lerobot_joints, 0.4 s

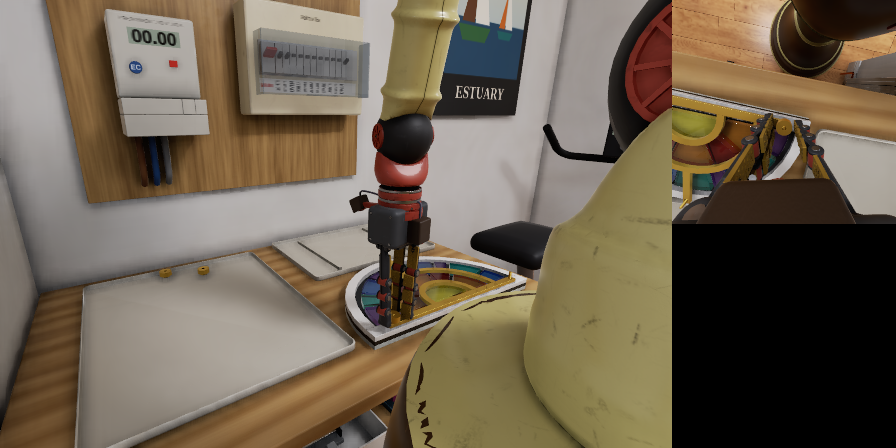R joints 36 3 47 115 -1 16 150, 324 -217 56, 0 0 -100, 11 99 0, 32. Torso joints 292. Base. Camera 92 251 361, 57 -76 -30, -80 -60 0
{"j1.pos": 36.4, "j2.pos": 2.9, "j3.pos": 46.6, "j4.pos": 114.5, "j5.pos": -0.6, "j6.pos": 15.7, "j7.pos": 150.5, "grip.pos": 24, "t1.pos": 292.3, "forward.pos": 0.0, "left.pos": 0.0, "turn_left.pos": 0.0}

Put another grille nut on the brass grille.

{"j1.pos": 29.6, "j2.pos": 4.0, "j3.pos": 44.4, "j4.pos": 111.1, "j5.pos": 0.3, "j6.pos": 17.7, "j7.pos": 136.8, "grip.pos": 30, "t1.pos": 292.3, "forward.pos": 0.0, "left.pos": 0.1, "turn_left.pos": 0.0}
